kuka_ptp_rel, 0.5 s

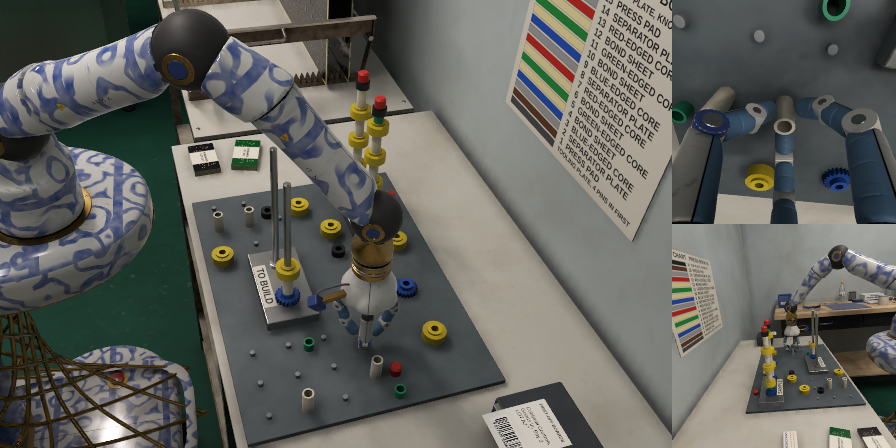R joints 27 55 3 83 -4 42 -97, 547 -233 44, 0 -1 -100, 28 96 -1, 22, tips 0 -16 147, 17 10 147, -18 10 146. Torso joints 509. Base. Camera 313 -898 913, 19 72 -67, 97 -22 4

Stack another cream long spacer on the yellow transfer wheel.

GRIP(0.0)
SET_thumb({thumb_x 0.0, thumb_y 5.8, thumb_z -2.5})
SET_index({index_x -5.8, index_y -3.3, index_z -2.5})
SET_middle({middle_x 5.7, middle_y -4.1, middle_z -2.4})
